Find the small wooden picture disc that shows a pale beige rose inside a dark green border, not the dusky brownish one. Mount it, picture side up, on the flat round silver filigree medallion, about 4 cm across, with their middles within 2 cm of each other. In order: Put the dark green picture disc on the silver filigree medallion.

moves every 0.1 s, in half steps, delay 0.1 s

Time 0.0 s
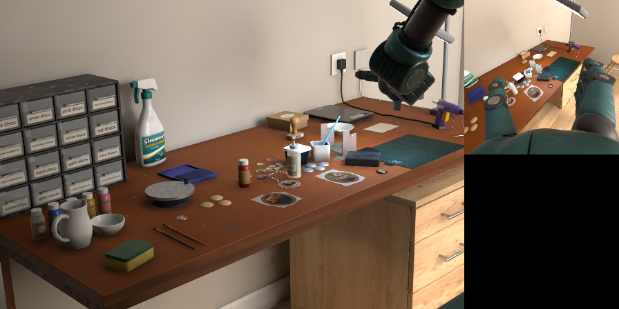C517 R589591685505517598599512493126t500424645i535574647m512574647r488574647l465574647

hold
Ri500503499l500503499
Ri500511495l500511495
Ri500517491l500517491
Ri500521487l500521487
Ri500517489l500517489
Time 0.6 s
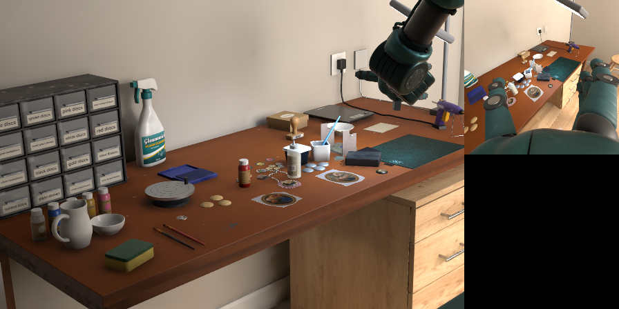C517 R589591685505517598599512493126t500424645i535586641m512574647r488574647l465586641

Ri500512492l500512492
Ri500508494l500508494
hold
hold
R501504506496500499500t500504500m500496500r500496500
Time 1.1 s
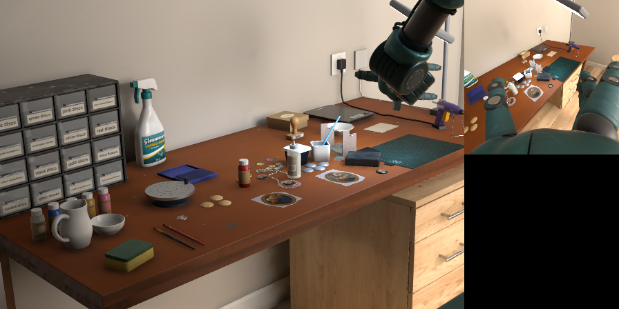C517 R589591685505517598599512493126t500424644i535602630m512574647r488574647l465602630

R504512517489500497500t500507500m500493500r500493500
R507526539478500495500t500510500m500490500r500490500
R513542561467498491500t500511500m500490500r500490500
R514552577461496491500t500510499m500490499r500490499
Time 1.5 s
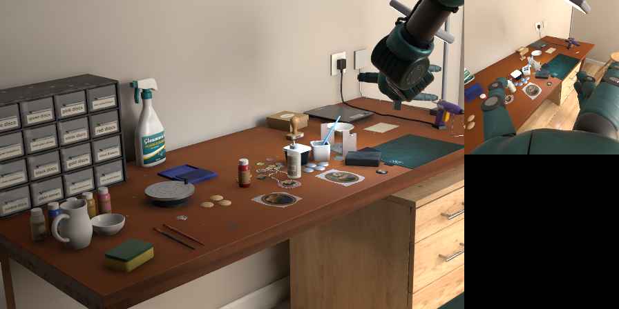C517 R590594688506523597599510492118t500430645i535603629m512566647r488566647l465603629

R515556581461496491500t500508499m500490499r500490499
R513558581461496491500t500506500m500489500r500489500
R513560581460496489500t500506499m500489500r500489500
R513558581460496489500t500507500m500488498r500488498
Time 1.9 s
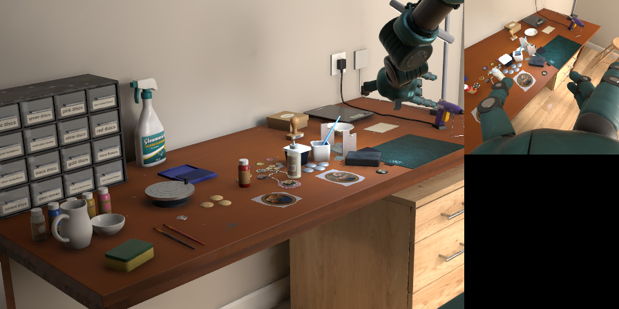C517 R592605703506547588600501492096t500440645i535603629m512554646r488554646l465603629

R513560579461498491500t500508499m500488493r500488493
R513560579461498491500t500509500m500489489r500489489
R513564579461498491500t500510499m500490486r500490486
R513564579461498491500t500511496m500490490r500490490
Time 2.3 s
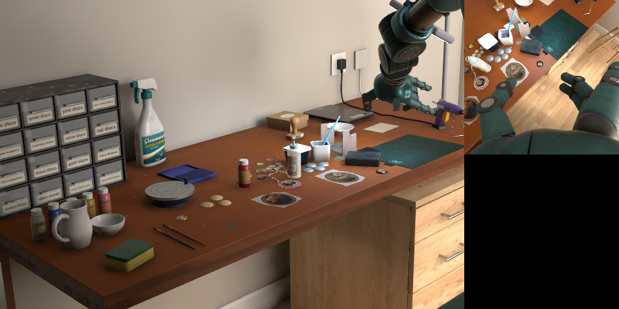C517 R595617719509568572600492494074t500446645i535603629m512538640r488538640l465603629

R511566580461498491500t500511493m500490495r500490495
R510566576465498492500t500511490m500490499r500490499
R510570576473498492500t500510488m500495500r500495500
R510572574485498496500t500509489m500496500r500496500
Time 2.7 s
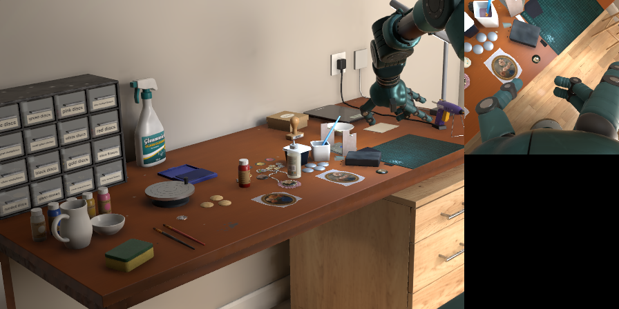C517 R597631734513584552599485499049t500459639i535603629m512526631r488526631l465603629

R507574572t500509493
R508574568t500508497
R504572561t500507500
R504572552t500501500m500498499r500498499
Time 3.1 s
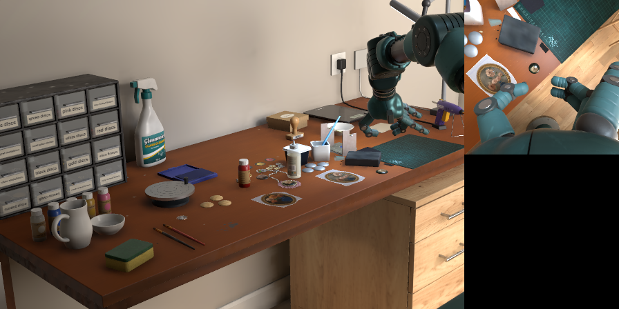C517 R599645748514588546599483501034t500470628i535603629m512522631r488522631l465603629

R503566545t500502499i500497502m500496498r500496498l500497502
R500558535t500503500i500500499m500500499r500500499l500500499
R498552527t500504499i500499500m500499500r500499500l500499500
R501544520t500503500i500502498m500502501r500502501l500502498
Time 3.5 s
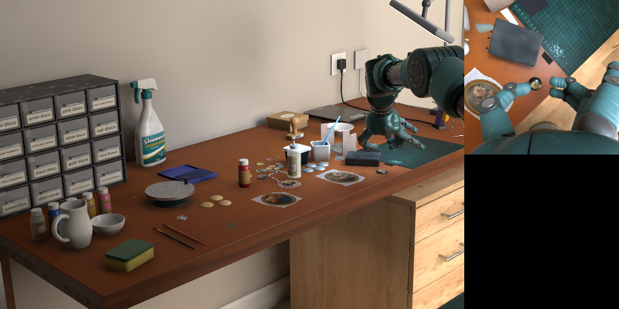C517 R600658757514588546599483501029t500473628i535600631m512520630r488520630l465600631

R499536515t500502500
R500526508i500501500l500501500
R499518504500500500500i500501500l500501500
hold
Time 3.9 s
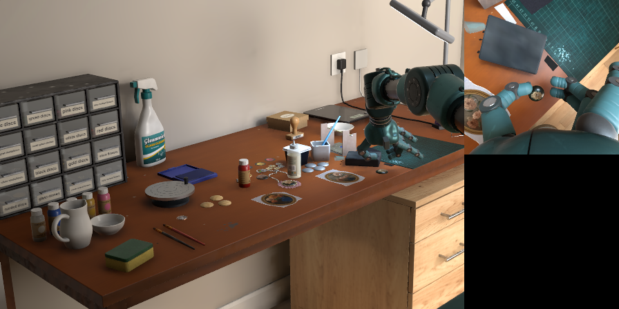C517 R599666760514588546599483501028t500475628i535603629m512521630r488521630l465603629

hold
R500500500
hold
hold
Rt500502500m500498500r500498500
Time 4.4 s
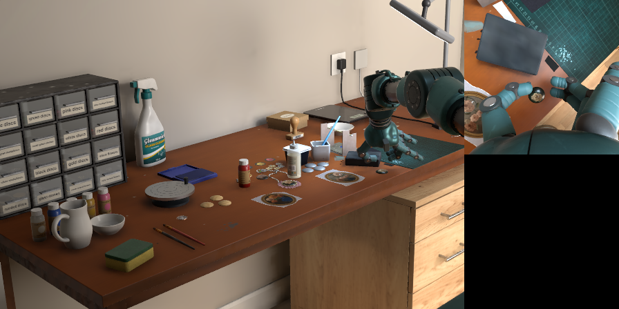C517 R599667761514587546599483501028t500476628i535603629m512522630r488522630l465603629

R500506502t500505500m500495500r500495500
R500510502
R500514502t500504500m500495500r500495500
R500510502t500504500m500496500r500496500
R501512504
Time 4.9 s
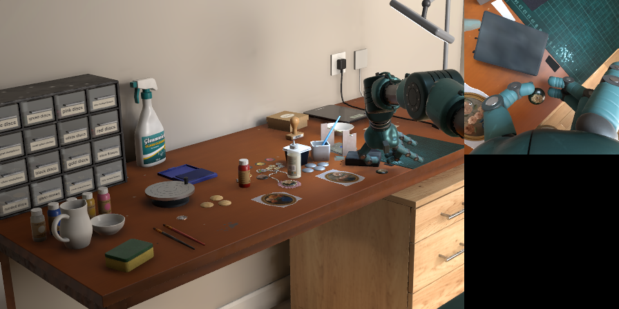C517 R600668761514588546599483501019t500479628i535603629m512517630r488517630l465603629

R501512504t500504500
R501514504t500500499i500499501l500499501
R500512502t500499500i500499500l500499500
R500512500500502500500t500500499
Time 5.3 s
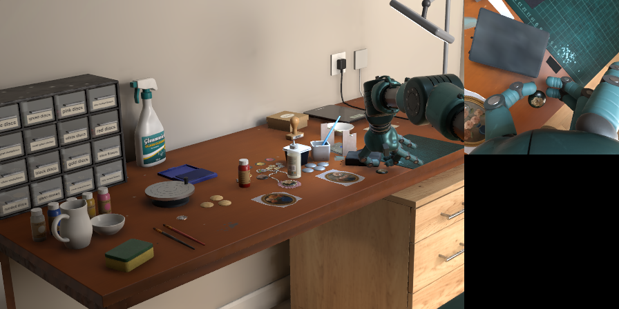C517 R600671761514588546599483501014t500482629i535603629m512514630r488514630l465603629

R500510500t500502499i500499500m500499499r500499499l500499500
R498512500t500501500i500503498m500499500r500499500l500503498
R500512500t500501500
R500514500t500503499i500502498m500498500r500498500l500502498
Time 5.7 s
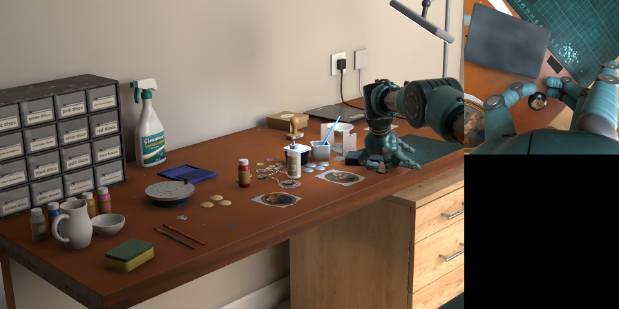C517 R600673762515588546599483500013t500482628i535598633m512514630r488514630l465598633

R500500500i500496503l500496503
Ri500494505l500494505
Ri500494505l500494505
Rt500502500i500494505l500494505
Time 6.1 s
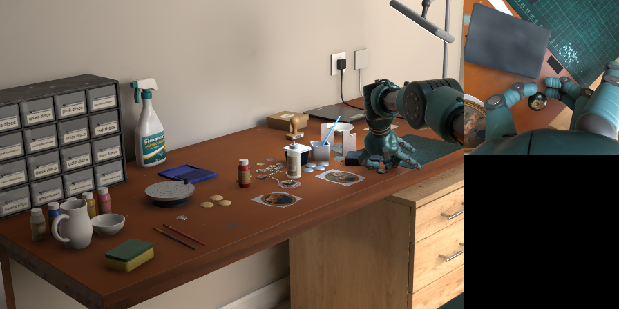C517 R600673762515588546599483500010t500484627i535598633m512512630r488512630l465598633

Ri500493505l500493505
Ri500496503l500496503
R497500497t500498501i500507494m500502501r500502501l500507494
R496500491t500498501i500509493r500503501l500509493
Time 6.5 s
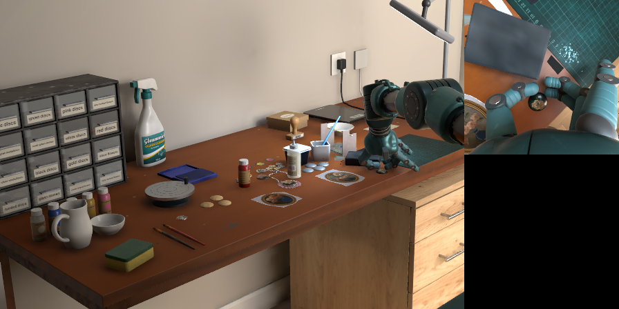C517 R600673762515588546599483500008t500486627i535591639m512512630r488512630l465591639

R489500482i500509493l500509493
R485500471i500506495r500502501l500506495
R480500462
R479500458r500501501
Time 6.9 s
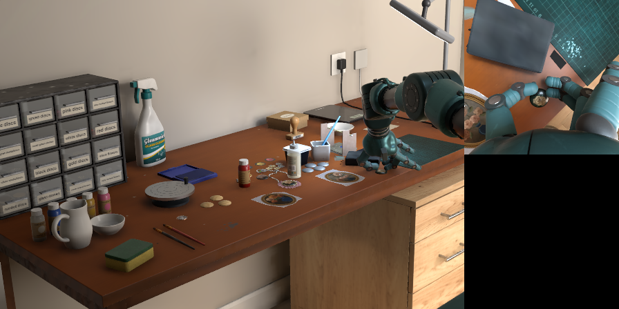C517 R598673758515587546599483500012t500484628i535601631m512514631r488515630l465601631

R479500458
R478500458r500500501
R480502462
R482502469
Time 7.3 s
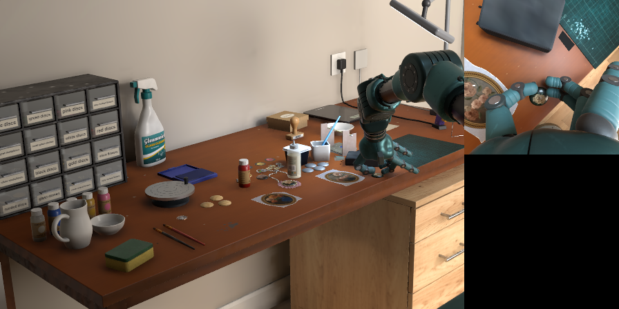C517 R594673750515587546599483500012t500484628i535602630m512514631r488515631l465602630

R488502476r500499500
R492502485
R496496493t500497500m500503500r500501500
R500488498r500502500
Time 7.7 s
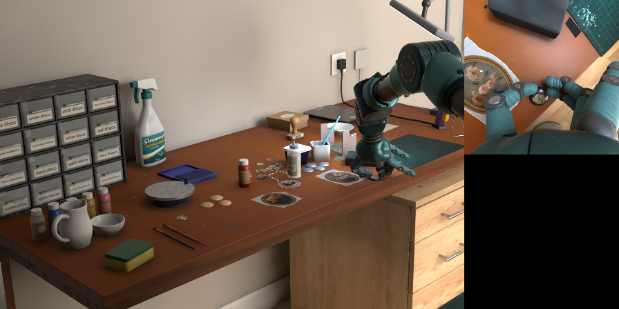C517 R591673745515587546599483500012t500484628i535602630m512514631r488515631l465602630

R500482502498496500500t500497500m500503500r500503500
R502484501492490502500t500494500m500506500r500505500
R501490498486482501500t500491501m500508500r500508500
R502492493480474501500t500489501m500510500r500510500
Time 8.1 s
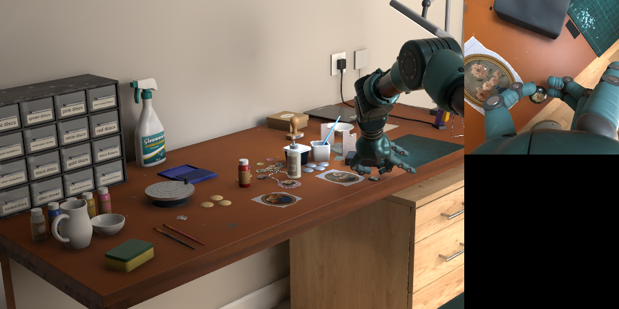C517 R591670745513588545599484503018t500481628i535602630m512517631r488518631l465602630

R500492490476468502500
R500494490474466502500t500494500
R499496488474466502500
R499498488474466502500
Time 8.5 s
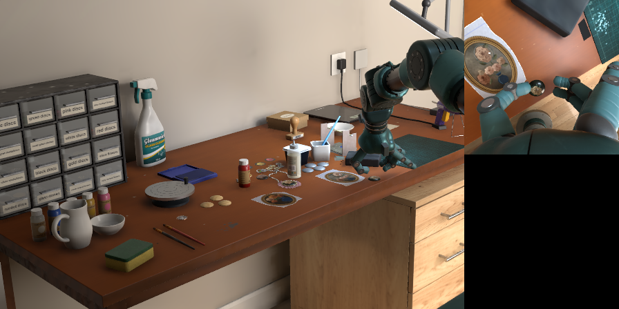C517 R591669743505594533596486525037t500472629i535602630m512527631r488527631l465602630

R501500487476466502500t500499500
R499504488474466502500
R498504490476468504500
R501506494480476503500
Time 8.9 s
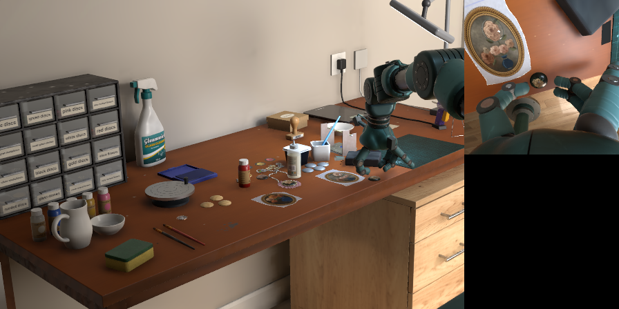C517 R590669740498599516587493548039t500470628i535602630m512527631r488528631l465602630

R499506496488484501500
hold
hold
hold
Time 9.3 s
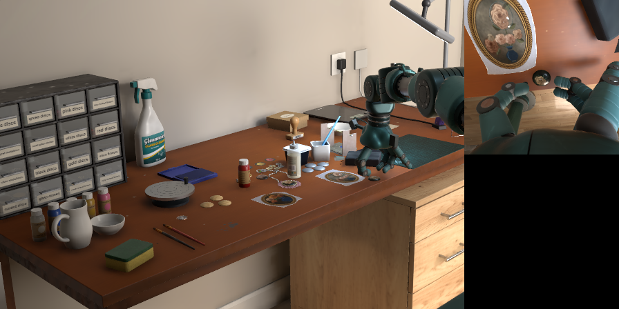C517 R590670739496600507581499559039t500470628i535602630m512527631r488528631l465602630

hold
R500504500
R500508502500500502500
R499512502
R500512502
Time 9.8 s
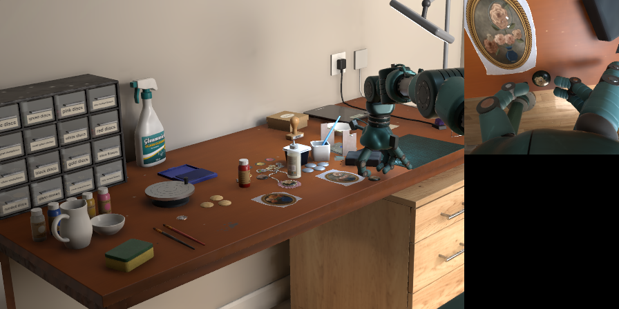C517 R590671739496600507581499559039t500470628i535602630m512527631r488528631l465602630

R499514502
R500514502
R500514500
R500512500
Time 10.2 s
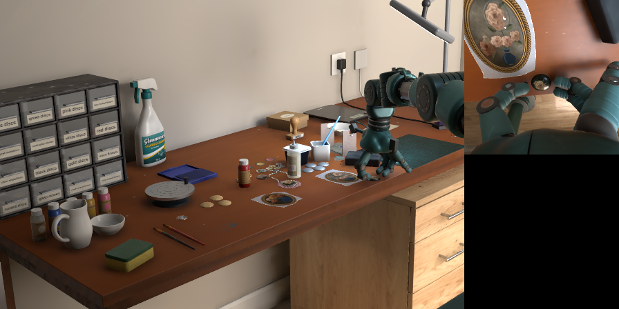C517 R590673739495600507581500559039t500470628i535602630m512527631r488528631l465602630

R500512500
R500500500
hold
hold
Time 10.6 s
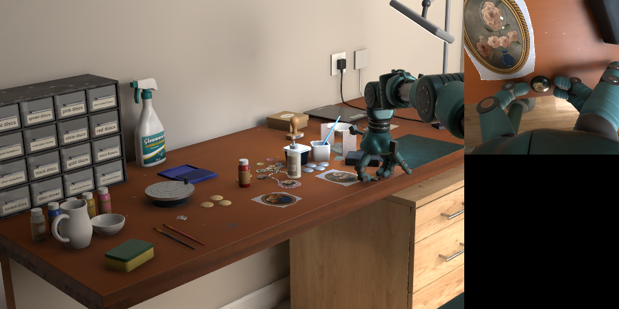C517 R590674739496600507581500559039t500470628i535602630m512527631r488527630l465602630

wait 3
Rt500501500m500499499
Rt500505500m500495500r500496500
Rr500495500
Rt500505500m500495500
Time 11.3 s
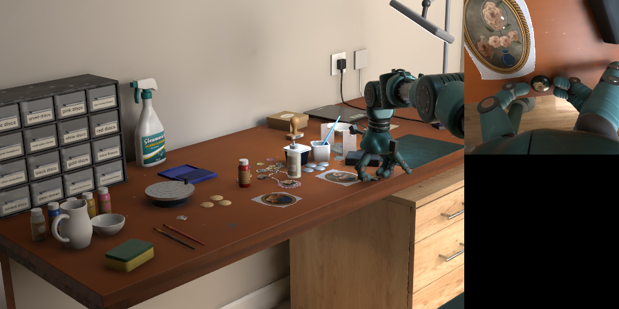C517 R590674739495600507581500559035t500472628i535602630m512525631r488526630l465602630

Rm500495500r500495500
Rm500495500r500495500
Rt500503500m500495500
Rt500498500m500499500r500495501
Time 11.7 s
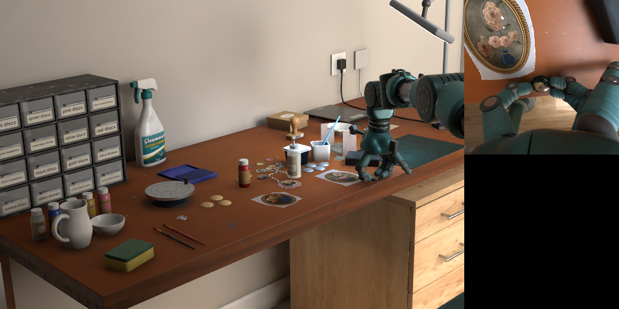C517 R590674739495600507581500559027t500475629i535602630m512520631r488520630l465602630

Rt500500499m500499499r500499500
Rt500502498i500498502m500498498r500499499l500498502
Ri500495504l500495504
Rt500504499i500495504m500498500r500499500l500495504
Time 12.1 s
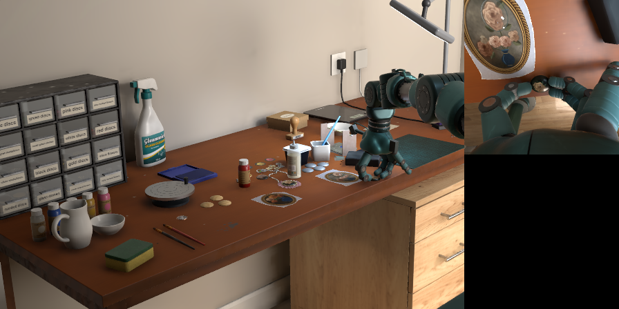C517 R590674739495600507581500559026t500474629i535601631m512518630r488520631l465601631

Rt500503499i500496503l500496503
Ri500496503r500498499l500496503
Ri500496503l500496503
hold
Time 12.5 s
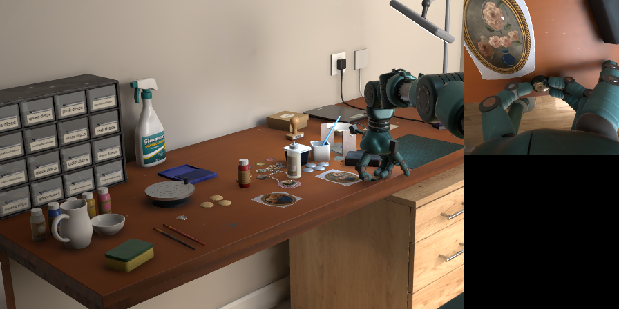C517 R590674739495600507581500559026t500475629i535595635m512518630r488520631l465595635

R500500498i500497502r500497499l500497502
R500492498i500497502l500497502
R498484499502502501500i500497502
R496476499509502502500i500497502m500498500l500498501
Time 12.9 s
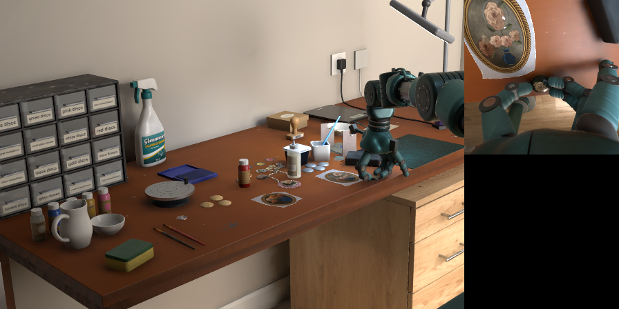C517 R590673739495600507581500559025t500475629i535592637m512517630r488520631l465592638

R488470493517502504500m500499500
R471462482524500505500
R452458470528500506500t500503499m500499500
R429460460531500507500i500500499r500498500
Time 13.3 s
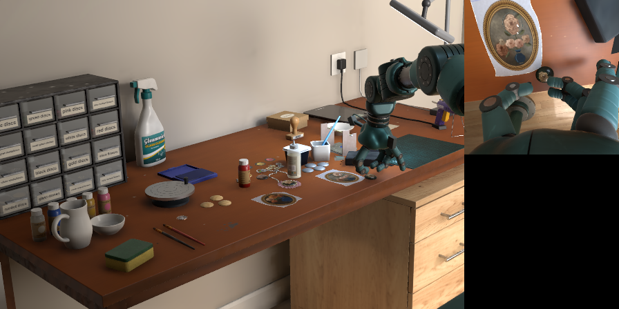C517 R586667737493598519582495558022t500477628i535590639m512516630r488518630l465590639

R411464447533500510500t500501501i500512491m500500501r500500501l500512491
R428476458523498509500t500504501i500513490m500497501r500497501l500513490
R466490479t500506500m500495500r500496500
Rt500506500m500495500r500495500
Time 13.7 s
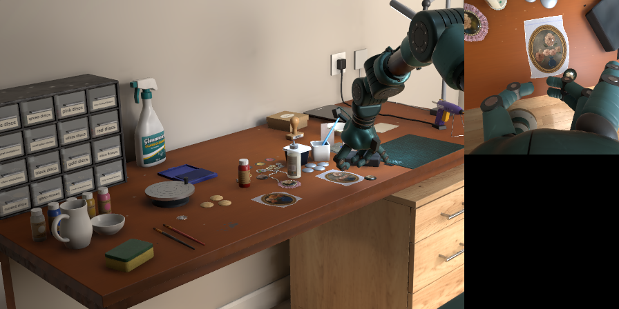C517 R572661730487592537582489557018t500479628i535601631m512515631r488516631l465600631

R498502500500500500500t500505500m500495500r500495500
Rt500505500m500495500r500495500
Rt500504500m500495500r500495500
Rt500505500m500495500r500495500
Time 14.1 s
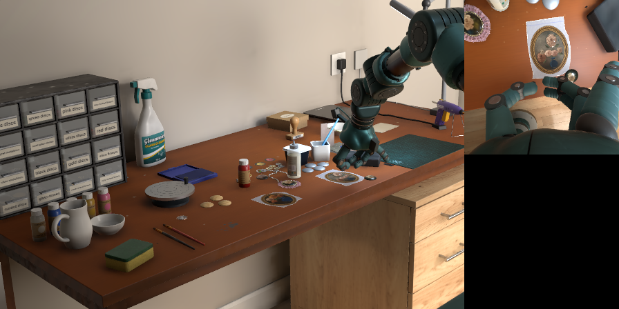C517 R572661729487592537582489557007t500484629i535600632m512508631r488510631l465602629

R500500500t500505500r500495500
Rt500501500i500504496m500505500r500503500
R509500510500504500500t500497499m500509500r500508500
R520502522500510500500
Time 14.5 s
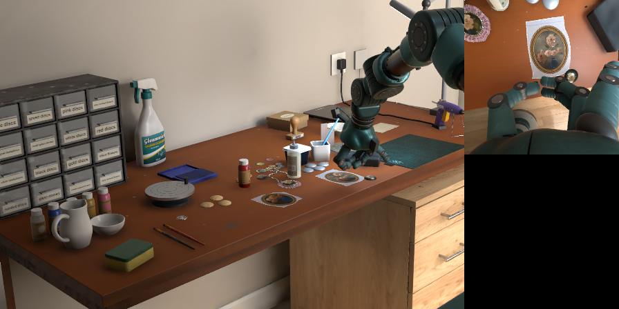C517 R572661730487592537582489556002t500487629i535600632m512507631r488508631l465603629

R534506539500520500500m500505500
R545510551502526500500
R552516562501530498500
R552520562501530498500
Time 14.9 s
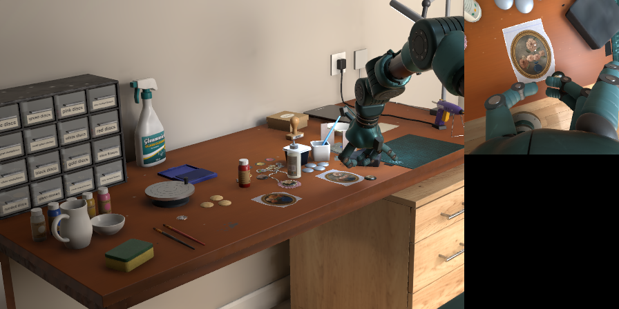C517 R579662738492592538589489545011t500484628i535600632m512514631r488514631l465603629

R546530553500530498500
R536536539502526500500
R522536523502518500500
R509526512502512500500
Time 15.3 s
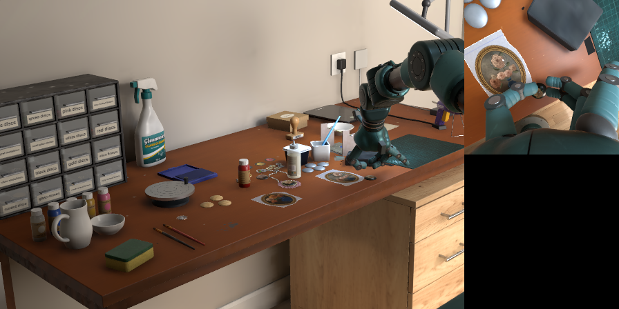C517 R587668747500592539596488527012t500484628i535600632m512514631r488514631l465603629

R503514505
hold
R500500500
hold
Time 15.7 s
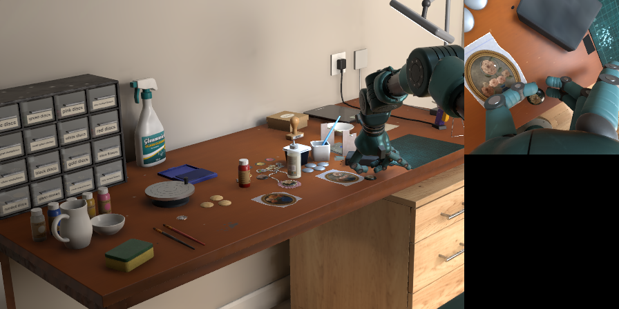C517 R588671748502592539596488524012t500484628i535600632m512514631r488514631l465603629

hold
R500502500
R500506500499498504500
R500510500498498507500
R502512501
